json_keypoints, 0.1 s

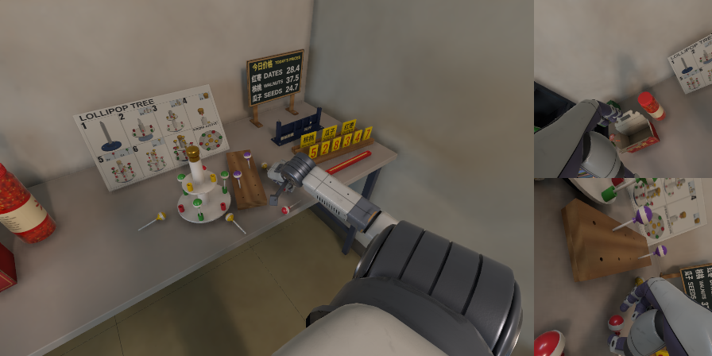R 488 -583 24, -1 -47 -88, 100 -2 0, 23, tips 15 21 125, 15 73 125, 7 43 74, -10 40 66, -22 39 60. L 623 80 547, 0 0 -100, -100 0 0, 96, tips 15 12 123, 21 -106 124, 4 -106 125, -13 -107 122, -28 -104 102. Base. Head -48 42. Camera 106 -63 632, 50 -56 -66, -75 -66 0
{"right": {"points": [488.7, -526.9, 130.3, 466.3, -582.5, 24.2, 509.1, -583.6, 24.4], "thumb": [15.1, 20.5, 124.5], "index": [15.3, 73.3, 125.4], "middle": [6.5, 43.4, 74.4], "ring": [-9.9, 39.8, 66.0], "little": [-21.6, 39.2, 59.6]}, "left": {"points": [623.2, 80.0, 667.1, 565.2, 79.9, 547.1, 681.2, 80.0, 547.1], "thumb": [15.1, 12.0, 123.1], "index": [21.1, -105.7, 124.2], "middle": [4.0, -106.2, 125.3], "ring": [-12.5, -106.9, 121.5], "little": [-28.1, -104.4, 102.2]}, "base": [0.0, 0.0, 0.000], "head": [-0.844, 0.727]}

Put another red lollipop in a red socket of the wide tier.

{"right": {"points": [487.8, -528.9, 125.3, 465.3, -584.6, 19.2, 508.5, -585.7, 19.4], "thumb": [15.2, 20.3, 124.5], "index": [15.3, 73.7, 125.4], "middle": [6.5, 43.4, 74.5], "ring": [-9.9, 39.7, 65.9], "little": [-21.2, 39.1, 59.0]}, "left": {"points": [623.4, 80.1, 667.1, 565.4, 80.0, 547.1, 681.4, 80.0, 547.1]}, "head": [-0.841, 0.727]}
